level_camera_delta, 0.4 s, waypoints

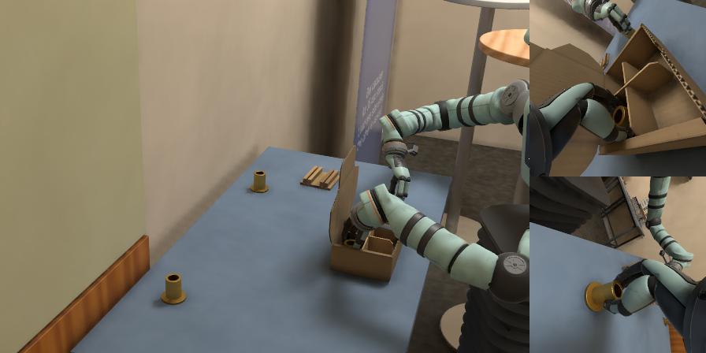R 364 790 1599, -21 96 -18, 20 -14 -97, 25, tips 12 21 104, 18 60 105, 4 58 105. L 223 786 1352, -22 97 11, 5 12 -99, 39, tips 12 -13 104, 18 -65 105, 3 -65 105. Base. Camera 832, 1 42 91, 100 -4 0

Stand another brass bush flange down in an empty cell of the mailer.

R500484500500500500485t502515496i499488497m500496499 L500466498500495498503t500503500i500500500m500500500 B500500500
